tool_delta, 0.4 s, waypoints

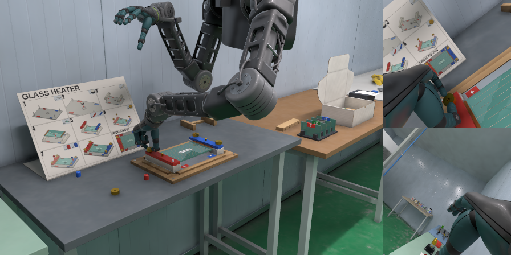R -189 97 1245, -32 70 -64, -30 -71 -63, 96, tips 15 -12 123, 21 106 124, 4 106 125, -13 107 122. L -153 494 1238, 0 100 0, 66 0 -75, 9, tips 24 -29 107, 18 -63 108, 7 -44 65, -10 -41 57. Base. Camera 546, 0 31 95, 100 0 0

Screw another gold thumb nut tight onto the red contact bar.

R500500499500500500500 L504499505500501544491t495475485i505523484m500499498r500500500 B500500500
